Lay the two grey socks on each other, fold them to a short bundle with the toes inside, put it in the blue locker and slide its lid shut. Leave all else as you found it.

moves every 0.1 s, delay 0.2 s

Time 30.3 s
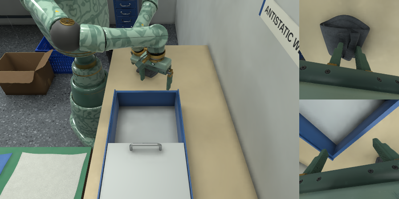C546 R504659420500600500413500550109e439587393 L492686485517594530453534418030e499607534

R499500503 L496475495499500500500
R497501514 L496464500498500500500
R495501527 L498462511497500501500
R494502540 L503474530496500503500e522484536
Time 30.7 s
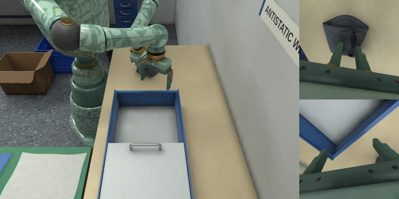C546 R504659421500600500413500550109e439587394 L491679484517594529453534418030e502601534

R492503549 L507488545494500504500e523495554
R492503553 L509495551493500505500e519500564
R491502553 L509495552494500505500e513500567
R491503552 L508495552494499504500
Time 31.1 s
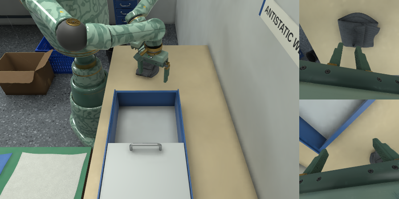C546 R501660438500600500413500550109e445589398 L493669497513597521452525416030e511596554

R491504552 L508495551494499504500
R491504552 L509495551494500504500
R492506551 L509495551494500504500
R492513549 L508495551494500504500
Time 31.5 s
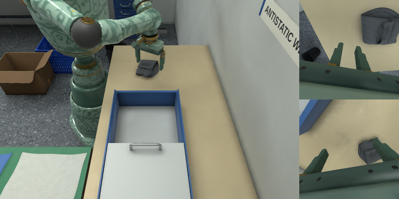C546 R498661460500600500413500550109e453592408 L496667519507599512451514414030e511595584

R493521546 L507496548494500504500
R495530540 L506496538495500503500
R498535532e506528528 L505497527497500502500
R499532521 L503498514
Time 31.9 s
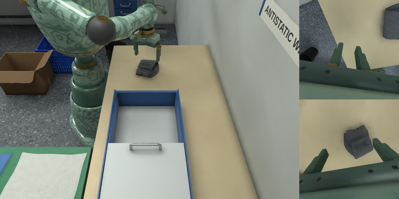C546 R495668481500600500413500550109e460600421 L500665539502600502450503413030e502593610

R499524513
R500512506 L500499500500500500500
L499500500
R500500499 L499500500
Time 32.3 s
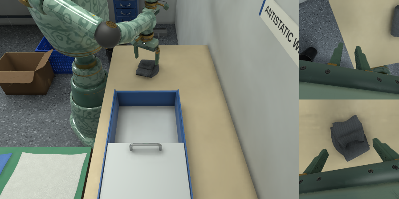C546 R494681489500600500413500550109e461607428 L501664545500600500450500413030e499592615

hold
hold
R500501500
R501510501
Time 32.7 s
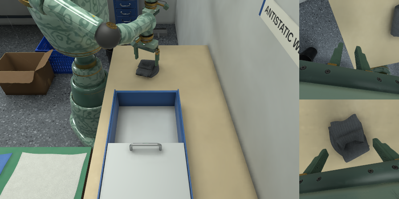C546 R494681489500600500413500550109e461607428 L501664545500600500450500413030e499592615

R501520502
R501526502
R501527502
R500523501
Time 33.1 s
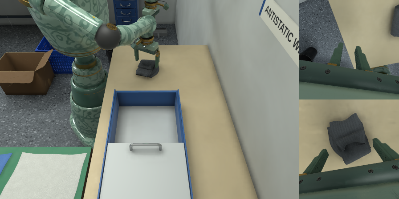C546 R495687490500600500413500550109e460611431 L501664545500600500450500413030e499592615

R499517500
R499509500
hold
hold
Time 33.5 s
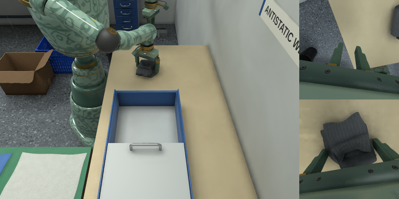C546 R495696490500600500413500550109e459615433 L501664545500600500450500413030e499592615

R500500500500500500460
R500500500500500500460
R499500500500500500460
R499500500500500501490
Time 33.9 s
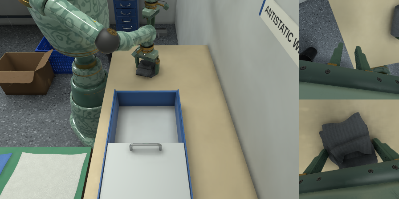C546 R495696490500600500413501550086e459615433 L501664545500600500450500413030e499592615

R500500500501500501490
R500500500501500500490
R499500500500500500490
R499500500500500500490
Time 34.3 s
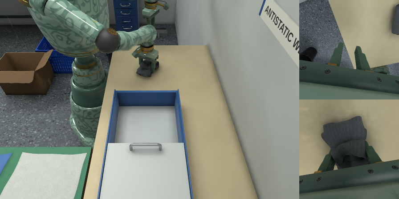C546 R495696490500600500413500550052e458616433 L501664545500600500450500413030e499592615

R500500500500500500490
R500500500500500500490
R499500500500500500490
R499500500500500500496
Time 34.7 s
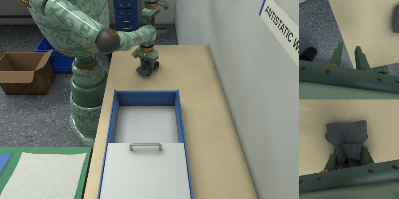C546 R495696490500600500413500550032e458615433 L501664545500600500450500413030e499592615

hold
hold
R500498500
R500488499
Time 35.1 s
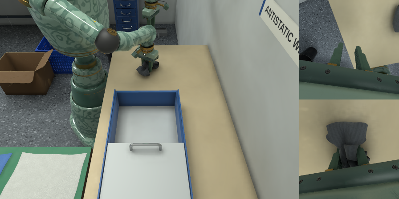C546 R495696490500600500413500550029e458615433 L501664545500600500450500413030e499592615

R500476497
R500463495
R500454493500501500500
R500451488500503500500e502474481
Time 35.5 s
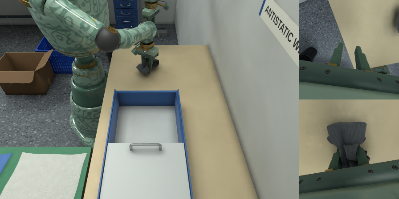C546 R495684488500600500413500550028e460610429 L501664545500600500450500413030e499592615

R499454481500505501500e498475477
R500459471500508501500e494477472
R500466463500512501500
R500474458500514501500
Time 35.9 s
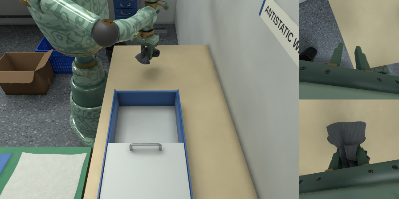C546 R495668481500600500417500556028e459599419 L501665545500600500450500413030e499592615

R500480456499514500500
R500486463499513500500
R500490473500509500500
R500495486500505501500
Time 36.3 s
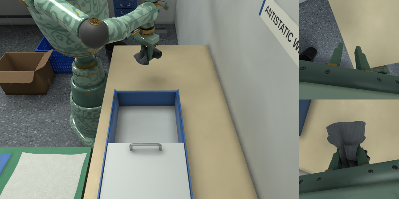C546 R495659464500600500430500571028e452594406 L501664545500600500450500413030e499592615

hold
hold
hold
hold
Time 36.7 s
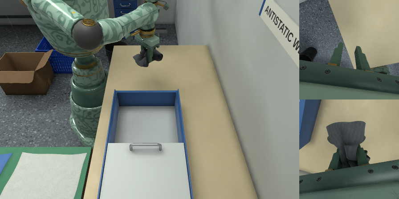C546 R495657460500600500433500574028e451593404 L501664545500600500450500413030e499592615

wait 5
R500499497500501500500
R500499486500504500500
R500499473500509499500
R500500459500513499500
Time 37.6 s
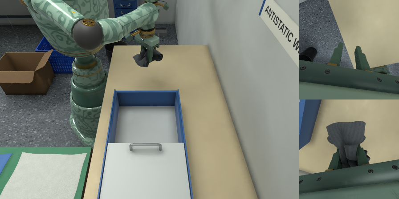C546 R495657459500600500434500575028e449592403 L501664545500600500450500413030e499592615

R500500450500515500500
R500500446500517500500
R501499445500517500500
R500499445500517500500
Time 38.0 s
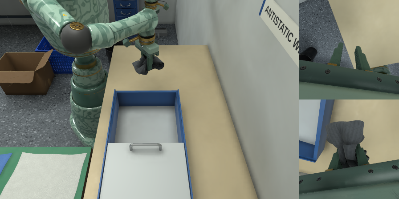C546 R496657438500600500452500588028e439592394 L501664545500600500450500413030e499592615

R500499446499517500500
R500500446499518500500
R501501446500517500500
R501507448500516500500
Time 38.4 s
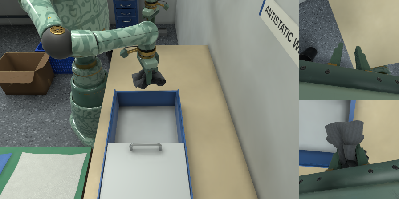C546 R496657418500600500473500596028e430590388 L501664545500600500450500413030e499592615

R500515452499515500500
R500529463499511500500
R500541475499507500500
R500548487
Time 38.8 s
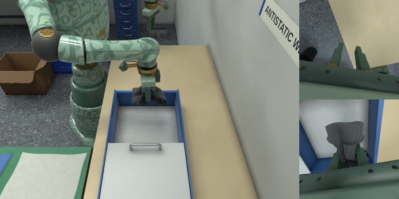C546 R496662396500600500495500600028e426593387 L501664545500600500450500413030e499592615

R500549495
R500543499500500499500
R500535500
R501527501
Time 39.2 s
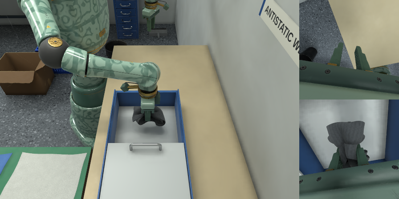C546 R496682391499600500500500600028e429602391 L501664545500600500450500413030e499592615

R500521501
R500511501
hold
hold
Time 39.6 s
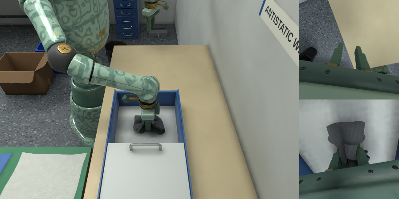C546 R496693391500600500500500600028e430607394 L501664545500600500450500413030e499592615

hold
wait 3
R500500500500500500540
R500500500500500500540
R500500501500500500540
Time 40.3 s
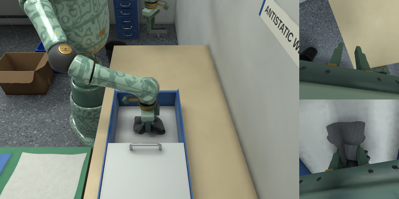C546 R496693391500600500500500600028e431607394 L501664545500600500450500413030e499592615

R500499501500500500527
hold
hold
R499497500
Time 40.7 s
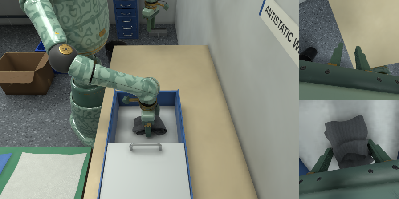C546 R496693391500600500500500600088e431607394 L501664545500600500450500413030e499592615

R499486500
R500473500
R500460499
R499452500
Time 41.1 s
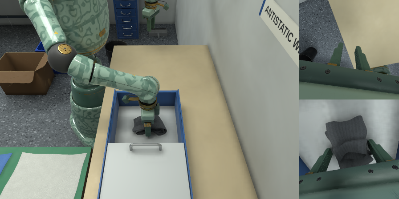C546 R496689391500600500500500600088e429604392 L501664545500600500450500413030e499592615

R499448500
R499449497500500500500
R499453487500500497500
R498461475500500494500
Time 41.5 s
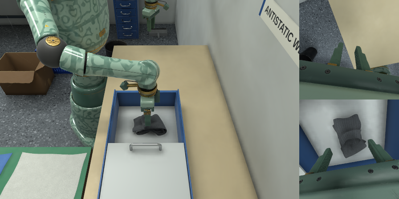C546 R496669391501600500500500600088e426594387 L501664545500600500450500413030e499592615

R497476462500500491500
R496489452500500489500
R495497448501500488500
R496499448500500487500
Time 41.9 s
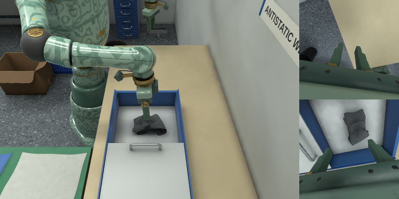C546 R495655378511599500500500600088e417589383 L501664545500600500450500413030e499592615

R497500450500500487500
R499504455500500488500
R504515468499500491500
R508525483499500495500
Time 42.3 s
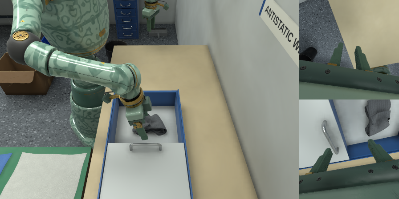C546 R494655357528596501499499600088e411591381 L501664545500600500450500413030e499592615

R509527494
R508522500
R505512501
hold
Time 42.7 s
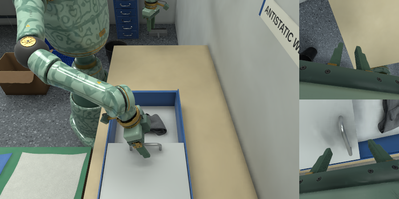C546 R497665350534594500499500600088e417597384 L501664545500600500450500413030e499592615

hold
hold
hold
R500500501500500500460
R500499501500500500460
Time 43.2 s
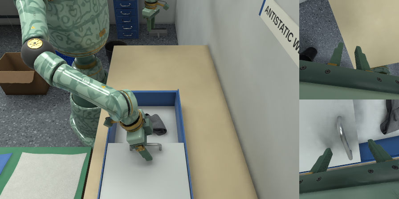C546 R497667350534594500499500600088e418597385 L501664545500600500450500413030e499592615

R500499500500500500460
R499499500500501500460
R499500500500500500473
hold
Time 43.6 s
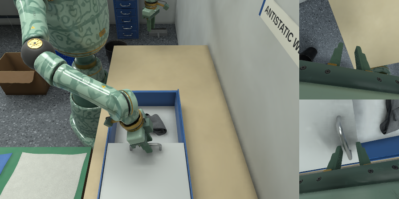C546 R498667350534594500499500600013e418597385 L501664545500600500450500413030e499592615

R499500504
R499500517
R499500533
R499500548
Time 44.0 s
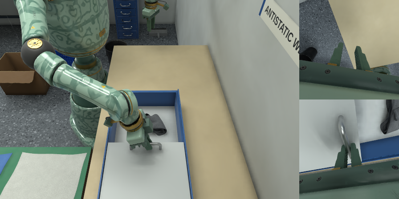C546 R498667351534594499500501600010e416597384 L501664544500600500450500413030e499592615

R499500557
R499500561
R498500562
R498500562502499501500
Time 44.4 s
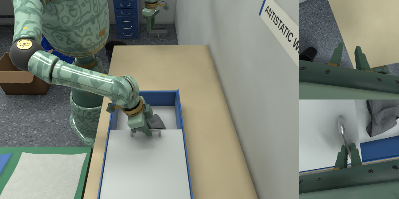C546 R498667370535594498501502600010e409596382 L501664544500600500450500413030e499592615

R498500561
R498500561
R498500559
R497500550
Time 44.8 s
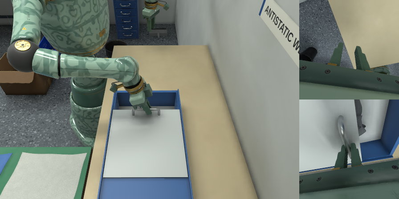C546 R498666395535594499501501600010e410598383 L501664544500600500450500413030e499592615

R497500540
R497500530
R497500522
R497500513
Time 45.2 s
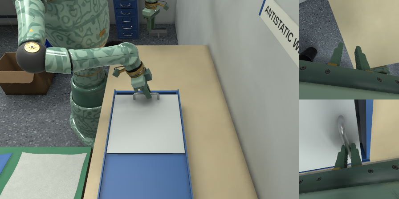C546 R498666413535594499501501600010e415600385 L501664545500600500450500413030e499592615

hold
hold
hold
R497500503
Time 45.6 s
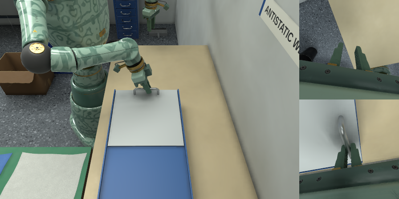C546 R498666417535594500500500600010e416601385 L501664545500600500450500413030e499592615

R497500505
hold
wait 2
R497500505500499501540
R497500505500499501540
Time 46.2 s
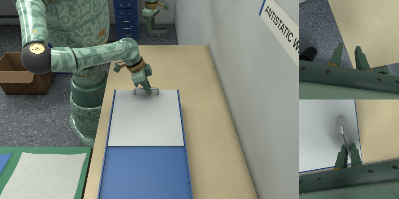C546 R498666417535594499500500600010e416601385 L501664544500600500450500413030e499592615

R498499502500500501539
hold
hold
hold
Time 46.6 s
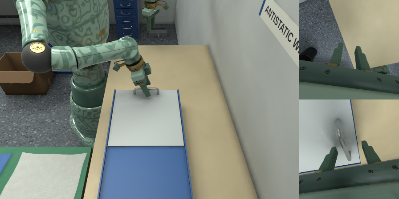C546 R497667419534594500500500600060e416601385 L501664545500600500450500413030e499592615

R498494500
R494483499
R490471498
R486462498
